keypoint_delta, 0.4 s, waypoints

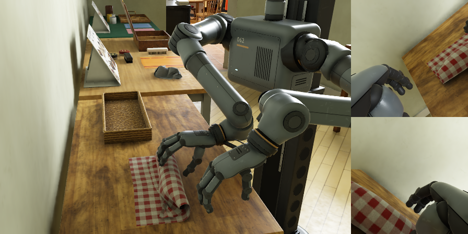R 3 515 836, -55 83 -11, -81 -56 -17, 69, tips 17 4 123, 27 89 125, 6 89 124, -16 89 121. L 114 456 617, -1 100 0, 98 1 18, 74, tips 17 -1 124, 28 -92 125, 6 -92 125, -17 -92 121. Base. Camera 578, 0 40 92, 100 -1 0

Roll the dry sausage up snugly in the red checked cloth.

R506505502489496498493490499t500500500i500500500m500499500r500500500 L500500500t500500500i500500500m500500500r500500500 B500500500
